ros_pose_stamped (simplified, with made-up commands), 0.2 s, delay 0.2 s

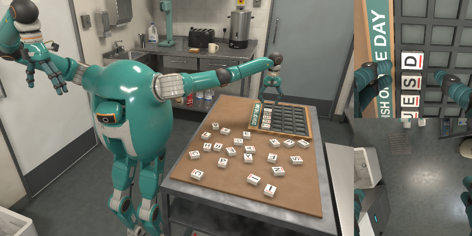R 370 -40 387, 0 0 -100, 0 100 0, 126, tips 0 -75 146, 12 74 147, -12 74 147. L -473 617 97, 0 2 -100, -7 100 2, 56, tips 0 37 146, 12 -35 147, -12 -36 147. Base. Camera 903 702 679, -80 -38 -47, -42 91 -2
right_pose: {position: {x: 0.3696, y: -0.0402, z: 0.3872}, orientation: {x: 0.000, y: -1.000, z: -0.001, w: 0.000}}
right_gripper: {position: 0.1261}
right_thumb: {thumb_x: 0.0000, thumb_y: -0.0749, thumb_z: 0.1456}
right_index: {index_x: 0.0115, index_y: 0.0736, index_z: 0.1467}
right_middle: {middle_x: -0.0115, middle_y: 0.0736, middle_z: 0.1467}
left_pose: {position: {x: -0.4733, y: 0.6171, z: 0.0967}, orientation: {x: 0.035, y: -0.999, z: -0.009, w: 0.001}}
left_gripper: {position: 0.0555}
left_thumb: {thumb_x: 0.0000, thumb_y: 0.0370, thumb_z: 0.1459}
left_index: {index_x: 0.0115, index_y: -0.0353, index_z: 0.1468}
left_middle: {middle_x: -0.0115, middle_y: -0.0360, middle_z: 0.1469}
base: {forward: 0.0000, left: 0.0000, turn_left: 0.000}

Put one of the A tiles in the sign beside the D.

right_pose: {position: {x: 0.3696, y: -0.0401, z: 0.3872}, orientation: {x: 0.000, y: -1.000, z: -0.001, w: 0.000}}
left_pose: {position: {x: -0.4735, y: 0.6170, z: 0.0966}, orientation: {x: 0.035, y: -0.999, z: -0.009, w: 0.001}}
left_gripper: {position: 0.0560}
left_thumb: {thumb_x: 0.0000, thumb_y: 0.0377, thumb_z: 0.1459}
left_index: {index_x: 0.0115, index_y: -0.0356, index_z: 0.1468}
left_middle: {middle_x: -0.0115, middle_y: -0.0364, middle_z: 0.1470}
base: {forward: -0.0377, left: -0.0200, turn_left: -0.002}
